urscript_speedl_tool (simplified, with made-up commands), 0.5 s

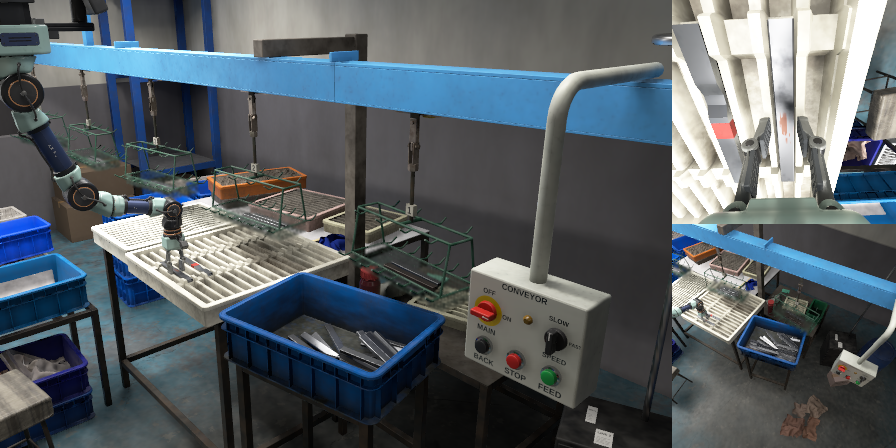R -595 865 1999, 0 100 0, -75 0 -66, 34. Base. Camera 942, 0 33 94, 100 0 0

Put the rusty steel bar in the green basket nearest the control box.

speedl(in_tool([0.000, 0.001, 0.001, 0.00, -0.01, 0.00]), a=5)
rq_move(255)
set_base([0.000, 0.000, 0.000])
